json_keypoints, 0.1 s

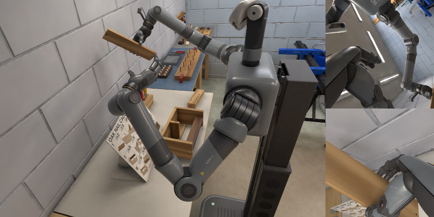R 636 -285 499, -12 90 -43, 74 -20 -64, 69, tips 17 4 124, 27 89 125, 6 89 124, -16 90 121. L 457 58 533, 44 -88 16, 89 41 -20, 96, tips 17 12 122, 29 -105 124, 6 -106 125, -18 -106 121. Base. Camera 123 815 892, 28 -78 -57, -96 -28 -8
{"right": {"points": [650.8, -392.6, 550.1, 603.0, -276.1, 527.1, 669.2, -294.0, 470.5], "thumb": [16.7, 3.8, 123.6], "index": [27.4, 89.0, 124.6], "middle": [5.6, 89.5, 124.2], "ring": [-16.4, 89.6, 121.2]}, "left": {"points": [404.3, 163.9, 514.2, 509.0, 81.7, 521.7, 405.7, 34.1, 544.7], "thumb": [16.6, 12.2, 122.1], "index": [29.0, -105.1, 123.8], "middle": [5.6, -106.2, 124.8], "ring": [-17.9, -106.1, 121.1]}, "base": [0.0, 0.0, 0.000]}

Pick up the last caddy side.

{"right": {"points": [648.6, -344.9, 541.0, 599.0, -231.5, 519.7, 658.2, -238.1, 475.5], "thumb": [17.7, 37.8, 119.6], "index": [26.4, 69.9, 123.6], "middle": [5.6, 79.8, 123.4], "ring": [-15.5, 85.2, 121.4]}, "left": {"points": [404.4, 164.3, 514.0, 508.9, 82.1, 521.6, 406.0, 34.6, 544.5], "thumb": [16.7, 12.3, 122.3], "index": [29.4, -105.0, 123.9], "middle": [5.6, -106.4, 124.8], "ring": [-18.3, -105.5, 121.0]}, "base": [-0.1, 0.0, 0.000]}
